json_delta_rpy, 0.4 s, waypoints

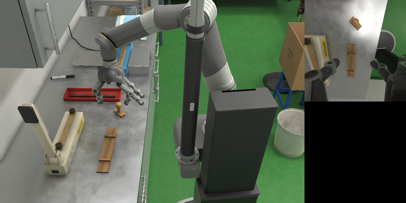R 255 430 1085, -9 2 -100, -15 -99 0, 89, tips 0 -57 176, 30 122 159, 0 55 178, -30 125 157. Base. Camera -863 333 1980, 77 -5 -63, -8 -100 -2

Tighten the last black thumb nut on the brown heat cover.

{"done": true}
